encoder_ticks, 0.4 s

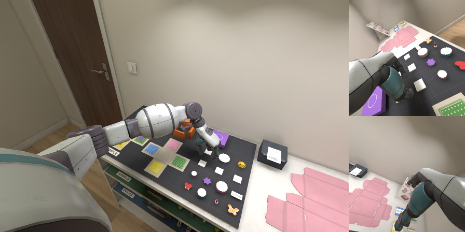R joints 80 70 -32 111 -107 95 -150, 632 -441 534, 0 0 -100, 100 0 0, 119, tips 21 -14 152, 30 130 154, 6 130 155. L joints 52 48 -43 89 90 -71 -59, 665 267 67, -1 -1 -100, -17 99 0, 24, tips 22 -27 153, 22 -90 155, 8 -54 93. Torso joints 532. Base. Head 39 37. Camera 141 55 723, 62 51 -60, 63 -77 0
2963,2843,1685,3306,830,3124,342,119,21,-14,152,30,130,154,6,130,155,2641,2598,1562,3062,3066,1236,1378,24,22,-27,153,22,-90,155,8,-54,93,532,0,0,2048,2496,2470

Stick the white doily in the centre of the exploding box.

2962,2844,1686,3307,831,3123,342,119,21,-14,152,30,130,154,6,130,155,2709,2490,1533,2957,3019,1225,1380,25,21,-27,153,22,-90,155,8,-54,93,532,0,0,2048,2495,2470
